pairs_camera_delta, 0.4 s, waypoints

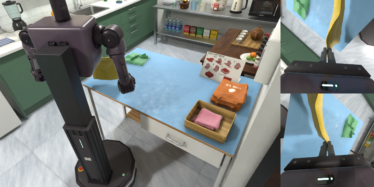R -172 -288 1410, 13 41 90, 12 -91 40, 4. L -386 -301 1446, 13 41 90, -12 91 -40, 4. Base. Camera 1739, -6 -77 -63

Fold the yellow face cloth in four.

R: position x=-1 y=+0 z=+0 rotation rx=+0.0 ry=+0.1 rz=+0.1 grip=-4 | L: position x=-1 y=+0 z=+0 rotation rx=+0.0 ry=+0.1 rz=+0.1 grip=-4 | base forward=-35 left=+119 turn_left=-8.8
